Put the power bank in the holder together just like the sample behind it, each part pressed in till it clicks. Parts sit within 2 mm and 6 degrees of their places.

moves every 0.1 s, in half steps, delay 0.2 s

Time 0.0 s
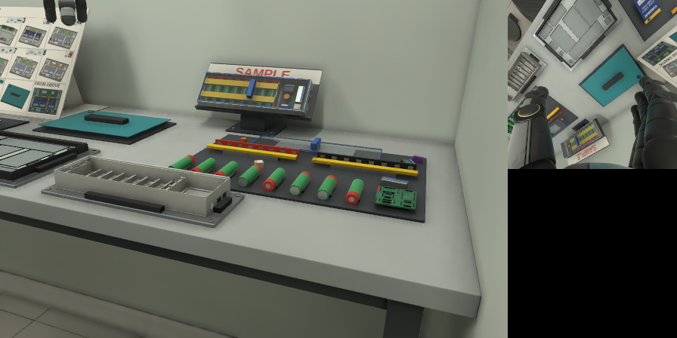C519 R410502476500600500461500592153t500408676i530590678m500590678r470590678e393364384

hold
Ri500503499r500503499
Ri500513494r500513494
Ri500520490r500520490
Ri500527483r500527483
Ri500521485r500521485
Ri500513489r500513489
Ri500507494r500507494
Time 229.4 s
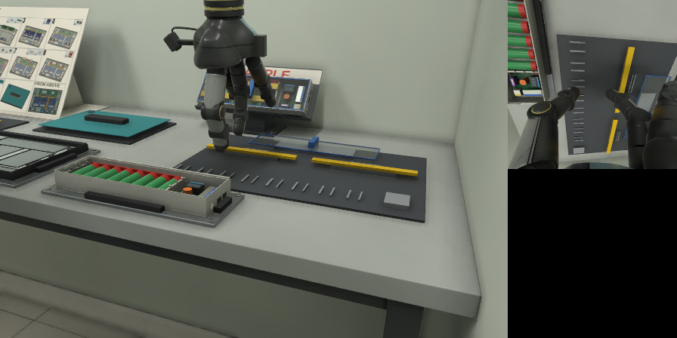C519 R491546431504599510535489593067t500456683i530621660m500545685r470625657e434389372

Rt500481494m500515495
Ri500503497
Rt500497499
Rt500502499i500504496m500497500
R500496502t500506499m500493500
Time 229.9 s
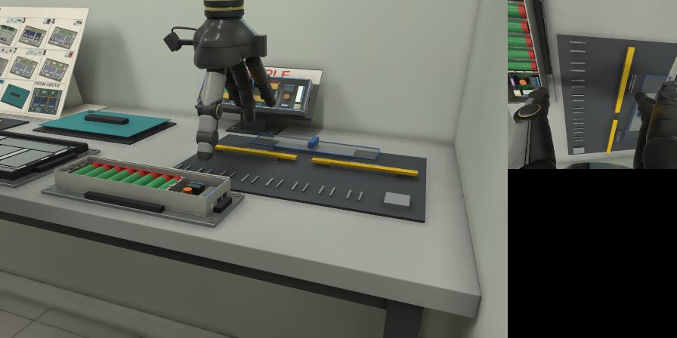C519 R491546431504599510535489593153t500408676i530620661m500590678r470625657e434389372

R502496504t500508499m500491500
R504498510t500509500i500505495m500490500
R506506512t500510500m500490500
R506508516t500509500m500490500
R508510516t500507500m500490500
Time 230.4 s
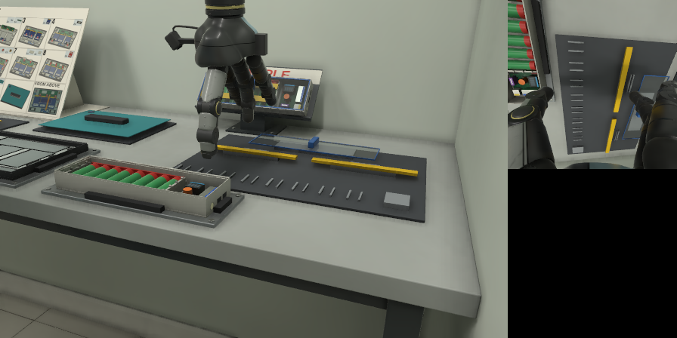C519 R492545432504599510535489593137t500418676i530619662m500578678r470625657e434389372

R508510518t500506500m500489500
R508512520t500506500m500489500
R510512522t500507500m500489500
R510512524t500508499m500489499
R510514524t500508500m500489500
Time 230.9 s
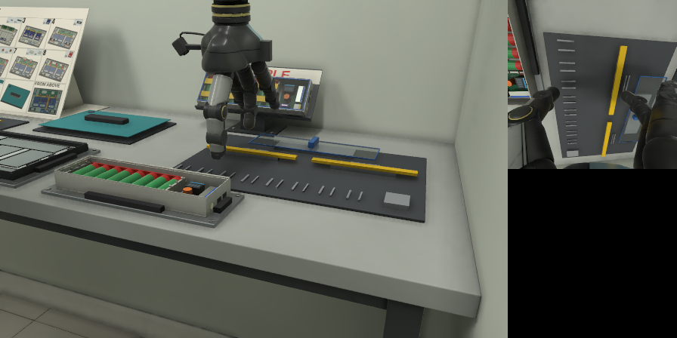C519 R494548436503599510535490593110t500429677i530619662m500561678r470625657e436392375

R510514526t500509499m500489498
R512512526t500509500m500489493
R510512524t500509500m500489488
R510514524t500509500m500490485
R510514524t500509500m500490489
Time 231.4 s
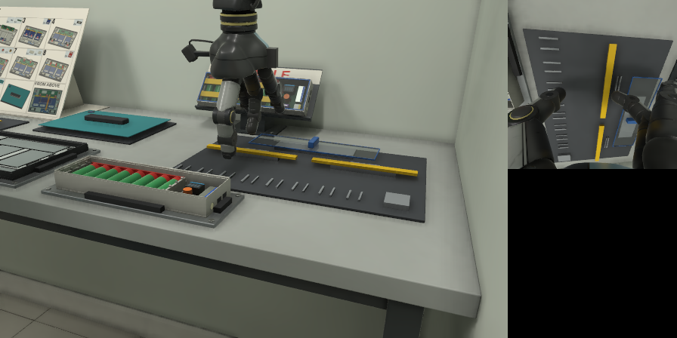C519 R497551442503599510535490593079t500441676i530619662m500543673r470625657e440396380

R510512522t500509496m500490494
R510512520t500510491m500490499
R508510518t500511486m500490499
R506508516t500511485m500495500
R504508512t500510490m500495500
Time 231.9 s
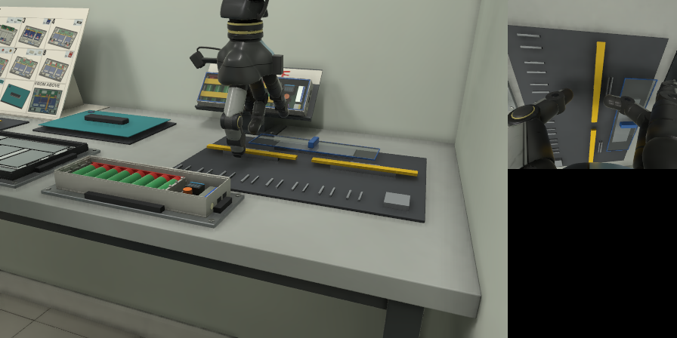C519 R499554448503599510535490593052t500454673i530619662m500528660r470625657e443400384

R504510510t500508495m500495500
R504512506t500507499
R502510504t500506501
R500508500t500506501
R500504500t500506500
